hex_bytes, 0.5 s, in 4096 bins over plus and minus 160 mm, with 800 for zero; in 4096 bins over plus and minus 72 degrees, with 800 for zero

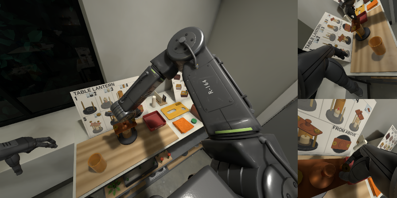R -91 454 361, 0 100 0, 23 0 97, 11, tips 14 23 104, 12 56 105, 5 36 59, -9 34 53, -17 33 48. L -391 385 137, 0 100 0, -49 0 -87, 81, tips 13 11 103, 20 -89 104, 5 -90 105, -9 -34 55, -18 -33 50. Base. Camera 592, 0 64 77, 100 0 0

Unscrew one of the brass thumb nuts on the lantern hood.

7EE8058048027FE207FFF8008008008008008008028057C98027FD7E07FB8017E38067F77FE800800800000800800800800800800800800800800800800800800800800800800
